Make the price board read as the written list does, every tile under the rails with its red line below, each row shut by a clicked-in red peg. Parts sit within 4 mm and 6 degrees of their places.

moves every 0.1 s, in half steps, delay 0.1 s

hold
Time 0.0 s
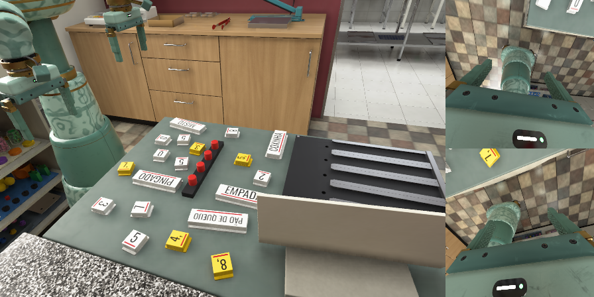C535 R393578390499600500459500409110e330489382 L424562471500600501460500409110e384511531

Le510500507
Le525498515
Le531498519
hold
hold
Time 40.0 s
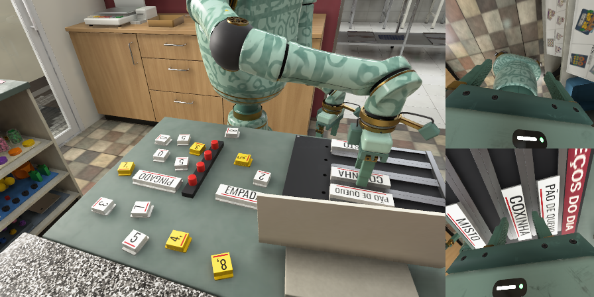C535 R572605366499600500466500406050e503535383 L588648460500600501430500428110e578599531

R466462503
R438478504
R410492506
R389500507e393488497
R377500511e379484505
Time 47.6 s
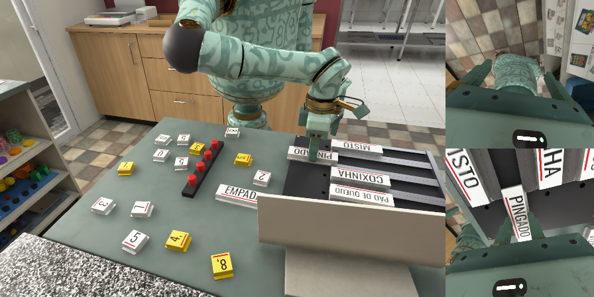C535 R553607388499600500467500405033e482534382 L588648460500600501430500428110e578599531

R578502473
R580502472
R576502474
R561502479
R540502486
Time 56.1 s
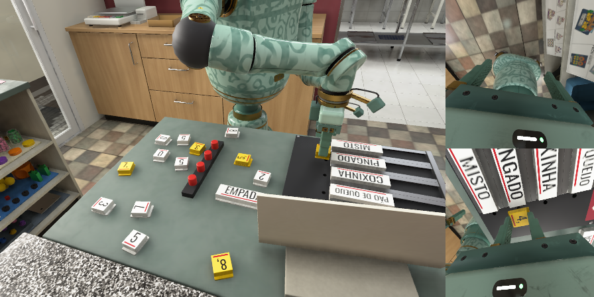C535 R557603387499600500467500406033e487532381 L588648460500600501430500428110e578599531

R502520499500500500500
R500512500
R506506499
R514502496
R527502492
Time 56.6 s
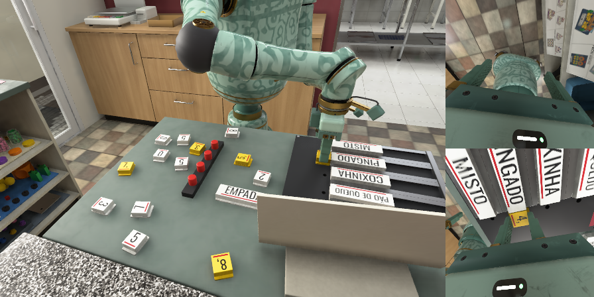C535 R558607386499600500468500405033e488534381 L588647460500600501430500428110e578599531

R538502487
R536502488
R526500490
R513500494
R505500497499500498517
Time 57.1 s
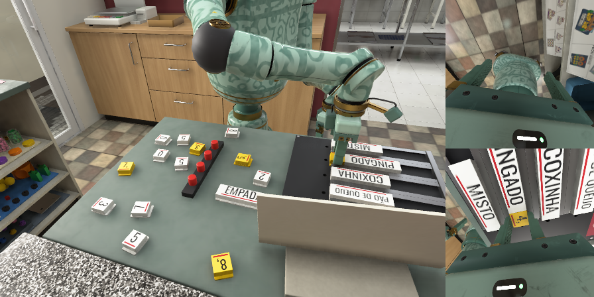C535 R566607384499600500468500405033e495535382 L588648460500600501430500428110e578599531

hold
hold
hold
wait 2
R498480501
R497460499
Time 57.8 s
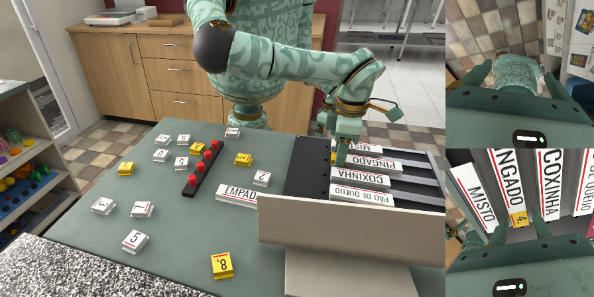C535 R566607383500600500467500405050e495535382 L588648460500600501430500428110e578599531

R489454494500498500500
R475462485501496502500
R452478467501492502500
R430492453500488500500
R411500442500484500500
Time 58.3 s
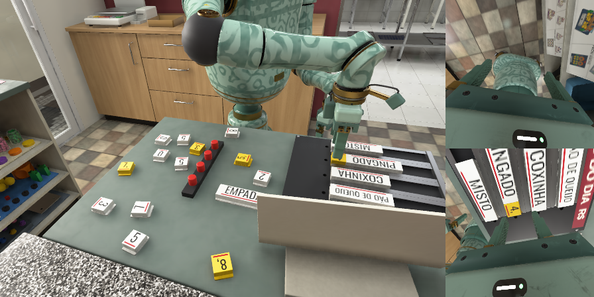C535 R561598380500600500470500404050e489530381 L588648460500600501430500428110e578599531

R404500436500484500500
R400498432498484501500
R402498431498484501500
R402496431500484500500
R401496434501484502500
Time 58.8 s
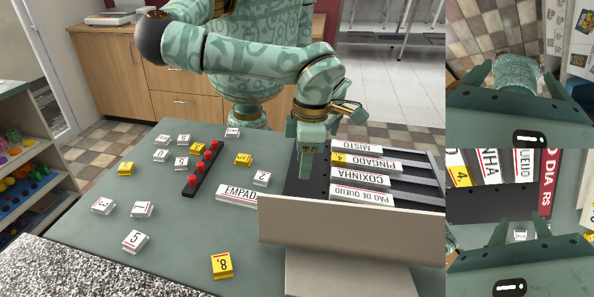C535 R536598363500600499485499401050e467530383 L588648460500600501430500428110e578599531

R400496432499482503500
R400496432498482501500
R405496427500484500500
R408498421500484500500
R420500414498482501500e505496496
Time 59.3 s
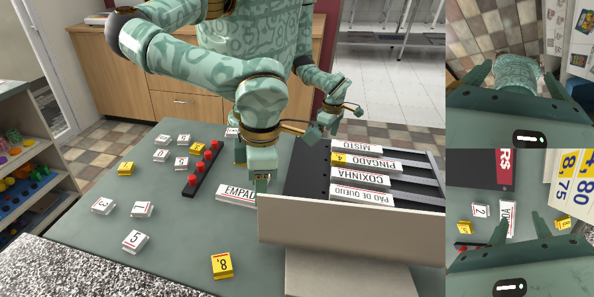C535 R510597345501600500500500400050e454528388 L588648460500600501430500428110e578599531

R433502408498482501500
R454506411498486501500
R470512421498488501500
R485512443498492501500
R493508466
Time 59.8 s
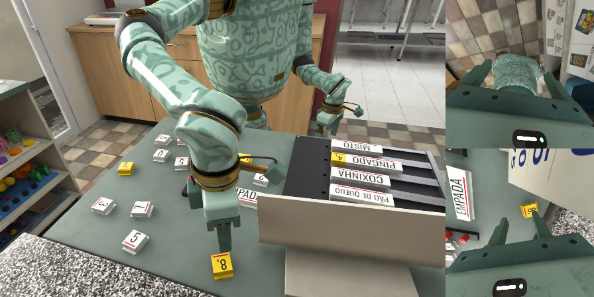C535 R494599322501600501514501401050e461530385 L588648460500600501430500428110e578599531

R498504486496498502500
R500502496
hold
hold
hold
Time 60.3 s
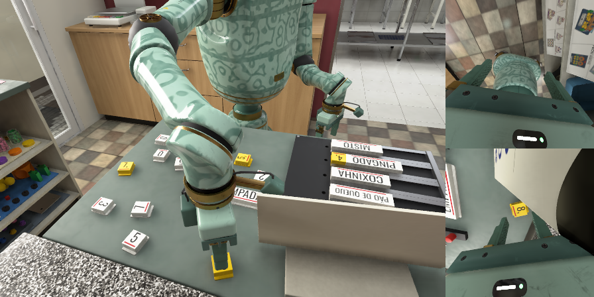C535 R493600318500600500516499401050e466531384 L588648460500600501430500428110e578599531

hold
hold
R503498501
hold
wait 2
R500514500502500499500
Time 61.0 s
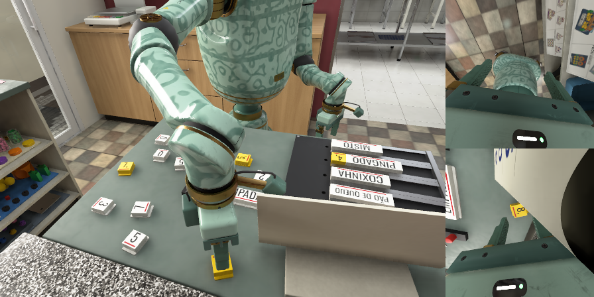C535 R493600318500600499516499401050e466531384 L588648460500600501430500428110e578599531

R501530502503500501500
R501542502
R501542502
R501530502
R501518502500500500460
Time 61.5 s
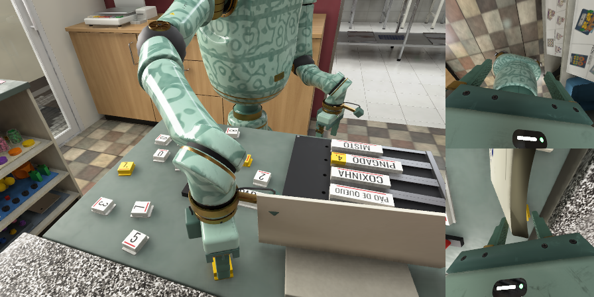C535 R493608318500600501516501401050e469535384 L588648460500600501430500428110e578599531

R500508500500500500460
R500504500500500500468
hold
hold
hold
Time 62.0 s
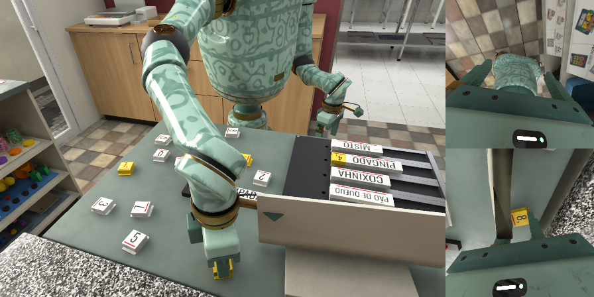C535 R493610318500600501516501401033e471536384 L588648460500600501430500428110e578599531

hold
R500486500
R499466503
R502450514
R507450534500504500500
R520456561500510500500
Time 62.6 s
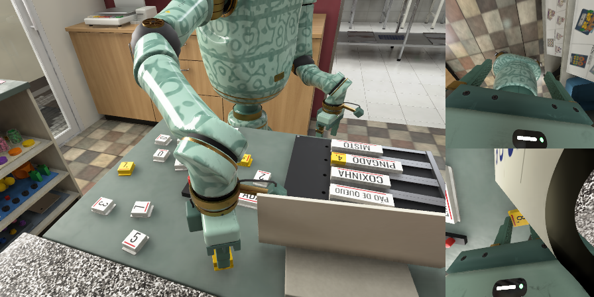C535 R494603320500600500516500401033e467533384 L588648460500600501430500428110e578599531

R534464588502512499500
R550478603502514499500
R563490607502516499500
R576498606504518500500e491490504
R583500603504518500500e509496496
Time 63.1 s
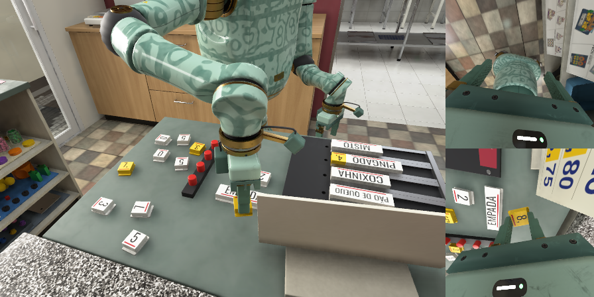C535 R506597343500600499503499400033e452528389 L588648460500600501430500428110e578599531

R589500598502518499500e525500488
R589502598502516499500e534502484
R590502595502516499500
R590502595502518499500
R590500595502518499500
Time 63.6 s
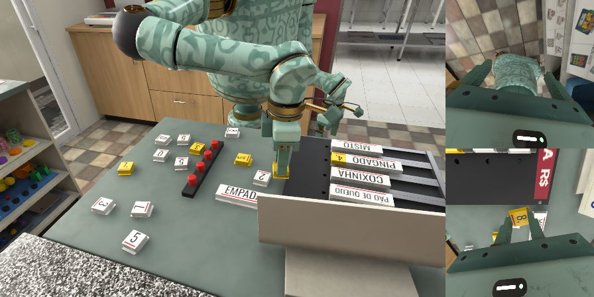C535 R529597368500600500488500401033e459528386 L588648460500600501430500428110e578599531

R588498596502516499500
R588498594502516499500
R587500592502516499500
R578504583502514499500
R567508568502512499500
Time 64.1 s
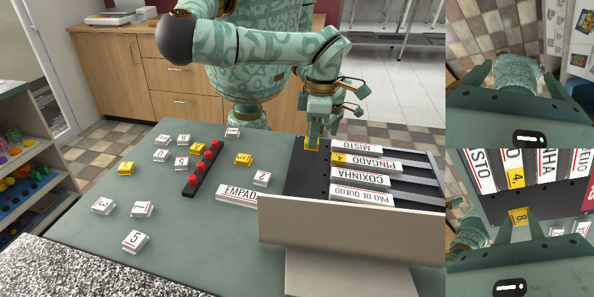C535 R552597392500600501473501404033e479530381 L588648460500600501430500428110e578599531

R546512547502510499500
R527512529
R511506515
R503502505
hold
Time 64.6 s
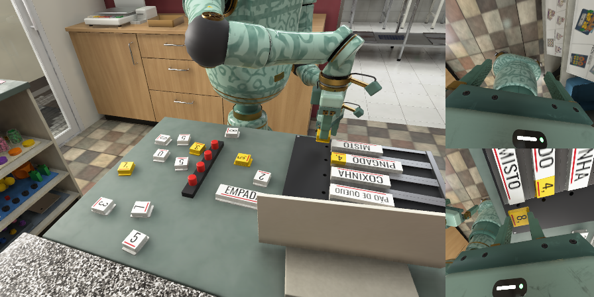C535 R561600401500600502467501406033e492532381 L588648460500600501430500428110e578599531

hold
R500498500
hold
R502504499
R504514498499500498500
R504522500
R504526500
R502524499
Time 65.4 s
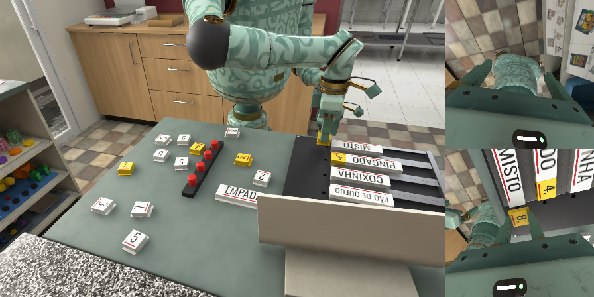C535 R562603401500600501467501406033e493533381 L588648460500600501430500428110e578599531

R502518499
R504510500
R510502498
R521500493
R534500488
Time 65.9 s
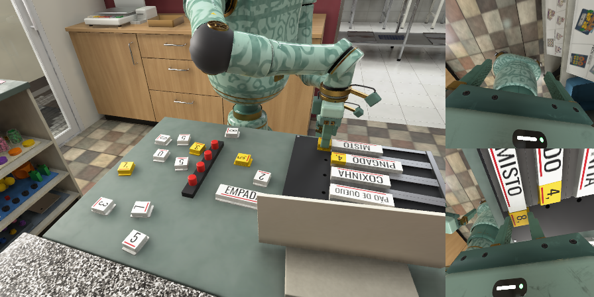C535 R563607401500600501467501406033e494536382 L588648460500600501430500428110e578599531

R538500487
R533500489
R521500493
hold
R502498499499502498517
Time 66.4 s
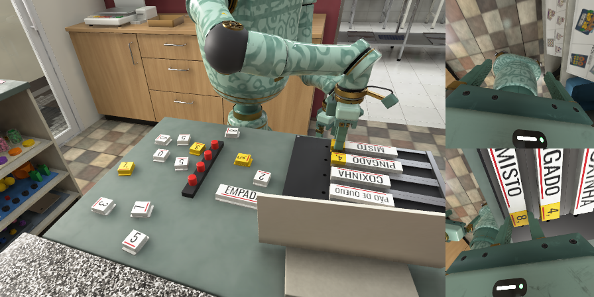C535 R571607398500600501467501405033e501536383 L588648460500600501430500428110e578599531

hold
R500500500500500500500
hold
hold
hold
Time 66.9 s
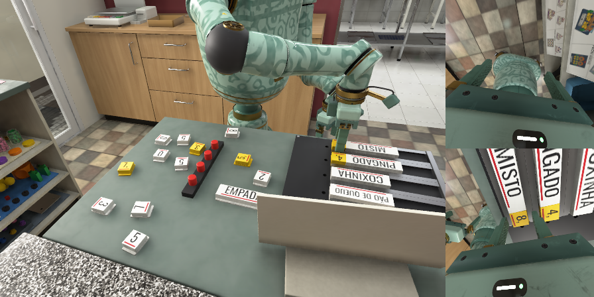C535 R571607398501600501467501406050e501536383 L588648460500600501430500428110e578599531

R499478503
R496460502
R487456495500504500500
R471466489500510500500
R442482479500518500500
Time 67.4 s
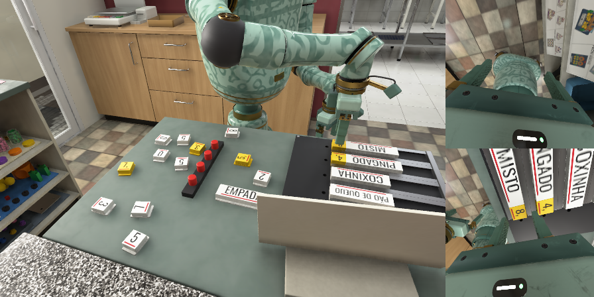C535 R569600397501600501465501406050e500533382 L588648460500600501430500428110e578599531

R415494469500524500500
R396500462500530500500
R388500459501534502500
R384500459501536502500
R383502457501536502500
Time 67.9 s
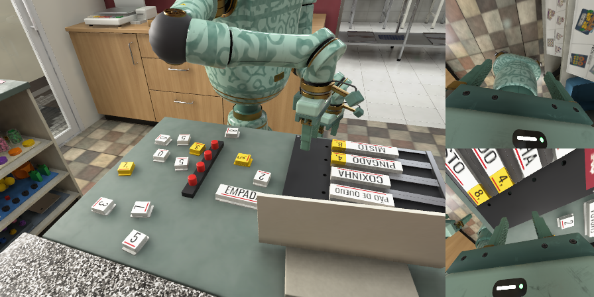C535 R545598388501600501443501418050e476529382 L588648460500600501430500428110e578599531

R383502457501536502500
R382500455501536502500
R383500457499536503500
R383500457498536501500
R385500456500536500500
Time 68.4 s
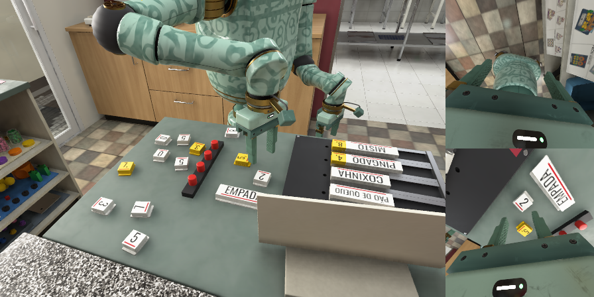C535 R514599377501600500419501441050e448526391 L588648460500600501430500428110e578599531

R383500457501536502500
R384500459501534502500
R383500457500536500500
R382500455498536501500e456490547
R385500456499536503500e463498544
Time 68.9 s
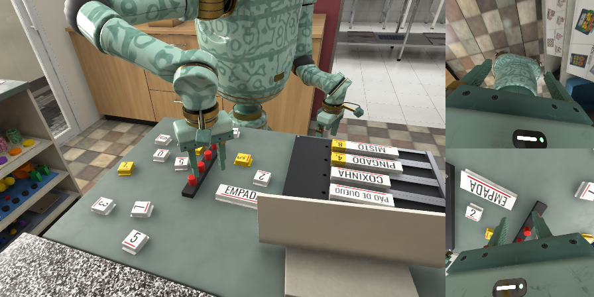C535 R484599365501600500404501471050e429521406 L588648460500600501430500428110e578599531

R386500458501536502500
R388502459501534502500
R401502462498530501500
R415504469498526501500
R442508479500518500500
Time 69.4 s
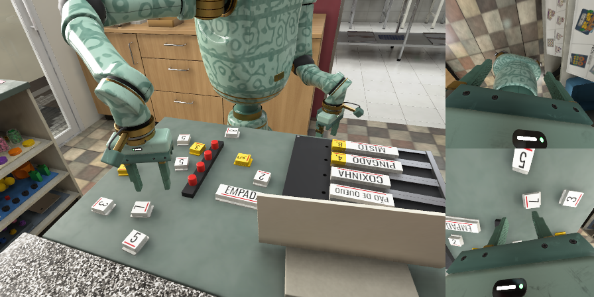C535 R455599355501600500400501500050e422520415 L588648460500600501430500428110e578599531

R465508487500510500500
R484504494499504503500
hold
hold
R503498501500500500500
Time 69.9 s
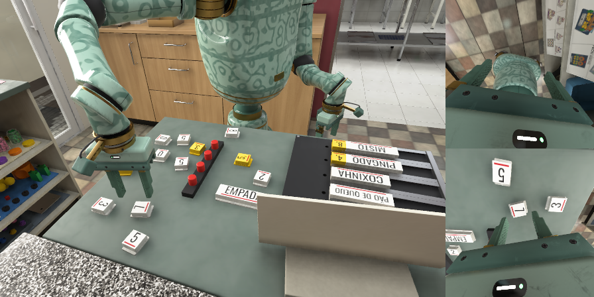C535 R448600352500600500400500507050e422520415 L588648460500600501430500428110e578599531

hold
R500502500
R501514497
R505528496
R505540496
